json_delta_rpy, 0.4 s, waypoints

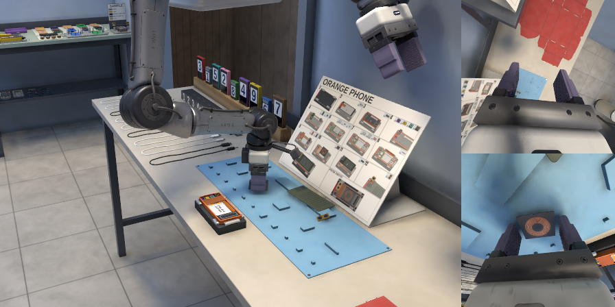R 193 -40 23, 0 0 -100, 69 -72 0, 69. L 624 -116 441, 56 0 -83, -1 -100 -1, 63. Base. Camera 1060 -900 645, -69 60 -41, 66 75 0

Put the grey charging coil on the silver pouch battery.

{"right": {"position": {"x": 0.0, "y": 0.0, "z": -3.0}, "rotation": {"roll": 0.0, "pitch": 0.0, "yaw": -0.3}}, "left": {"position": {"x": 0.0, "y": -0.1, "z": -0.1}}, "base": {"forward": 0.1, "left": 0.0, "turn_left": 0.0}}
